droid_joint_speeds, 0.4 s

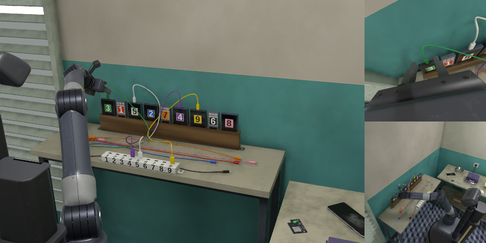R joints -31 36 48 -37 51 49, 698 265 1053, 83 -4 -55, -8 -100 -4, 45. Torso joints 305. Base. Camera -868 -686 1639, 87 32 -38, 34 -94 -2

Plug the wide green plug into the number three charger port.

[0.12, 0.09, -0.69, 0.74, 0.69, -0.16, 0.58, 0.000, 0.000, 0.000, 0.000]
